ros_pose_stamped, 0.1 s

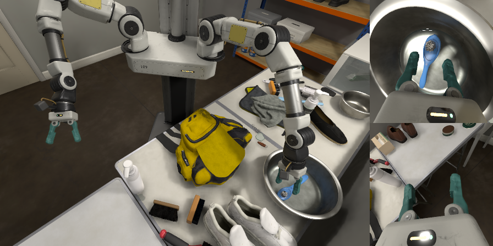R 568 -272 178, 82 22 -53, 26 -97 0, 72. L 555 501 56, 39 11 -91, -69 -62 -37, 48. Camera 879 167 703, -65 -8 -76, -14 99 2
right_pose: {position: {x: 0.5685, y: -0.2720, z: 0.1775}, orientation: {x: -0.868, y: -0.115, z: -0.480, w: 0.063}}
right_gripper: {position: 0.0715}
left_pose: {position: {x: 0.5546, y: 0.5011, z: 0.0556}, orientation: {x: -0.885, y: 0.416, z: -0.155, w: 0.138}}
left_gripper: {position: 0.0481}

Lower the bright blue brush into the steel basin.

right_pose: {position: {x: 0.5684, y: -0.2721, z: 0.1776}, orientation: {x: -0.868, y: -0.115, z: -0.479, w: 0.063}}
right_gripper: {position: 0.0720}
left_pose: {position: {x: 0.5431, y: 0.4948, z: 0.0885}, orientation: {x: -0.885, y: 0.417, z: -0.155, w: 0.136}}
left_gripper: {position: 0.0720}
